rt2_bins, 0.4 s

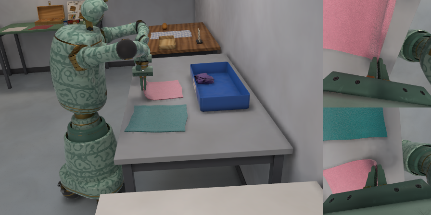R 403 -158 871, -4 -11 -99, -100 -2 4, 5. L 393 81 873, -5 -11 -99, -100 -4 5, 5. Base. Camera 517 -1773 1510, -1 90 -43, 100 -2 -7

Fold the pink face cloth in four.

0 190 130 148 129 145 128 250 190 130 147 127 145 126 246 128 128 128
